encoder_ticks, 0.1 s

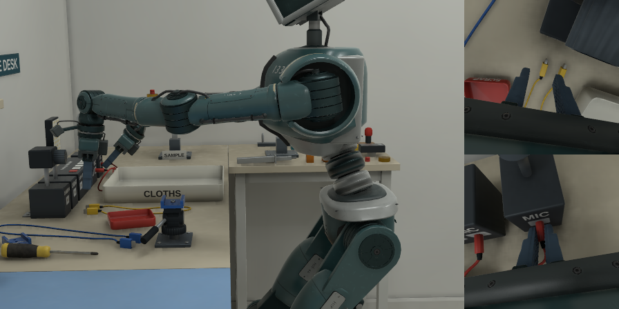R joints 52 57 -51 61 -108 43 -3, 639 -513 42, 68 -1 -74, 0 -100 1, 11. L joints 82 -10 -74 33 -113 88 -132, 606 -31 88, 11 1 -99, 11 -99 1, 36. Torso joints 350. Base. Camera 257 1647 466, -1 -98 -18, -100 2 -2
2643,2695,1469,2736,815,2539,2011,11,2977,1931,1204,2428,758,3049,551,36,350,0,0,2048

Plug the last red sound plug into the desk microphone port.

2653,2677,1472,2709,817,2528,1995,0,2978,1923,1204,2410,758,3045,542,36,350,0,0,2048
